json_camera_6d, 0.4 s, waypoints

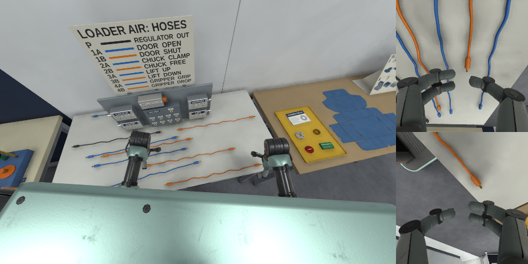R 354 194 694, 22 58 78, 46 -77 44, 21, tips 0 -20 129, 12 19 131, -12 19 131. L -297 157 743, -24 53 81, 19 85 -50, 22, tips 0 20 130, 12 -19 131, -12 -19 131. Base. Camera 787, 0 -50 -87
{"right": {"position": [0.354, 0.194, 0.694], "rotation": [-0.861, -0.257, 0.438, 0.456, -0.771, 0.444], "gripper": 0.021, "thumb": [0.000, -0.020, 0.129], "index": [0.012, 0.019, 0.131], "middle": [-0.012, 0.019, 0.131]}, "left": {"position": [-0.297, 0.157, 0.743], "rotation": [0.952, -0.033, 0.305, 0.189, 0.846, -0.498], "gripper": 0.022, "thumb": [0.000, 0.020, 0.130], "index": [0.012, -0.019, 0.131], "middle": [-0.012, -0.019, 0.131]}, "base": [0.000, 0.000, 0.000]}

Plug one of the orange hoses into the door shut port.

{"right": {"position": [0.352, 0.194, 0.693], "rotation": [-0.861, -0.257, 0.439, 0.456, -0.772, 0.443], "gripper": 0.021, "thumb": [0.000, -0.020, 0.129], "index": [0.012, 0.019, 0.131], "middle": [-0.012, 0.019, 0.131]}, "left": {"position": [-0.293, 0.193, 0.778], "rotation": [0.948, -0.054, 0.314, 0.210, 0.846, -0.489], "gripper": 0.023, "thumb": [0.000, 0.020, 0.130], "index": [0.012, -0.019, 0.131], "middle": [-0.012, -0.019, 0.131]}, "base": [0.000, 0.000, 0.000]}
